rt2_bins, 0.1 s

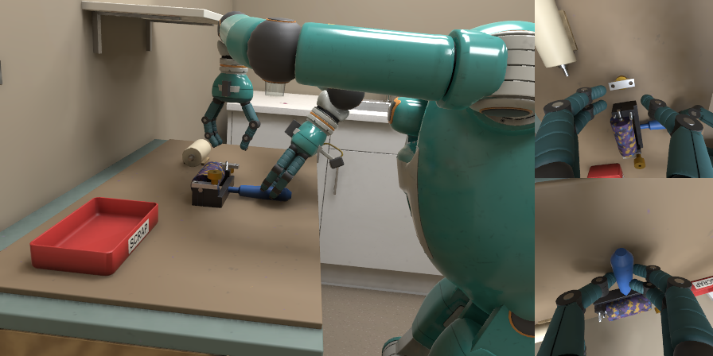R 399 91 34, 51 23 -83, -10 97 21, 18, tips 0 -19 145, 12 19 146, -12 15 145. L 517 -16 93, 0 1 -100, -99 12 0, 47, tips 0 33 146, 12 -32 146, -12 -32 146. Base. Camera 254 934 309, 17 -94 -29, -98 -20 7

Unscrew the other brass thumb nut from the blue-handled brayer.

0 128 128 128 128 128 128 248 128 128 128 128 128 128 128 128 128 126 139 129 128 128 118 176 128 127 128 128 130 128 128 130 128 128 128 128
